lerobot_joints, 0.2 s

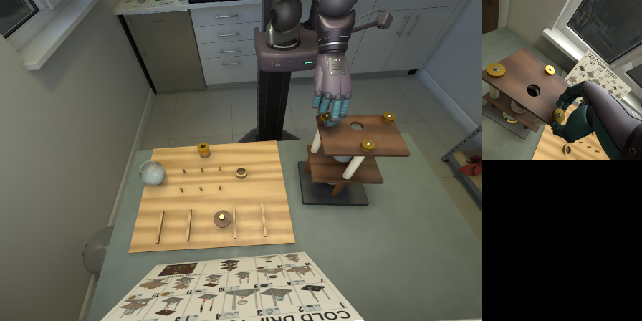R joints -24 15 -26 104 11 26 -6, 565 25 282, -1 0 -100, 100 -3 -1, 32, tips 15 24 124, 23 70 126, 7 71 126, -10 40 66, -21 39 59. Torso joints 763. Base. Camera 957 -191 662, -58 -2 -82, 5 100 -5
{"j1.pos": -24.3, "j2.pos": 15.3, "j3.pos": -26.2, "j4.pos": 104.4, "j5.pos": 11.4, "j6.pos": 25.8, "j7.pos": -5.9, "grip.pos": 33, "thumb_x.pos": 14.7, "thumb_y.pos": 23.6, "thumb_z.pos": 124.0, "index_x.pos": 23.5, "index_y.pos": 70.0, "index_z.pos": 125.5, "middle_x.pos": 6.7, "middle_y.pos": 70.7, "middle_z.pos": 125.7, "ring_x.pos": -9.9, "ring_y.pos": 40.0, "ring_z.pos": 65.8, "little_x.pos": -21.3, "little_y.pos": 38.7, "little_z.pos": 59.0, "t1.pos": 762.7, "forward.pos": 0.0, "left.pos": 0.0, "turn_left.pos": 0.0}

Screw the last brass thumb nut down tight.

{"j1.pos": -2.1, "j2.pos": 16.0, "j3.pos": -7.8, "j4.pos": 101.8, "j5.pos": 33.5, "j6.pos": 32.8, "j7.pos": -50.0, "grip.pos": 33, "thumb_x.pos": 14.9, "thumb_y.pos": 23.4, "thumb_z.pos": 124.0, "index_x.pos": 23.5, "index_y.pos": 69.4, "index_z.pos": 125.6, "middle_x.pos": 6.7, "middle_y.pos": 70.7, "middle_z.pos": 125.7, "ring_x.pos": -9.9, "ring_y.pos": 40.0, "ring_z.pos": 66.0, "little_x.pos": -20.9, "little_y.pos": 38.9, "little_z.pos": 58.6, "t1.pos": 762.7, "forward.pos": 0.0, "left.pos": -0.2, "turn_left.pos": 0.0}
